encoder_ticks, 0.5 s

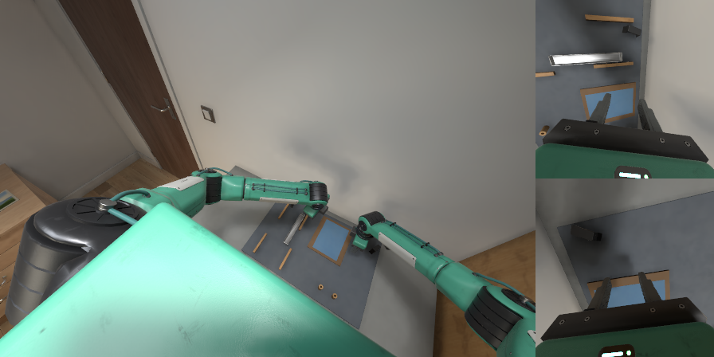R joints 54 15 -95 56 63 -62 -38, 609 -117 72, 0 -5 -100, -100 2 0, 50. L joints 44 26 -73 88 34 -71 -41, 607 95 186, 32 -4 -95, 92 -21 33, 50. Torso joints 907. Base. Head 32 50. Camera 122 42 934, 54 34 -77, 53 -85 0
2659,2220,971,2689,2770,1344,1612,50,2548,2341,1213,3044,2432,1243,1586,50,907,0,0,2048,2414,2617

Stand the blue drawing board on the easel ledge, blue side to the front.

2658,2220,971,2690,2770,1344,1613,50,2540,2194,1228,2736,2540,1230,1537,50,907,0,0,2048,2414,2616
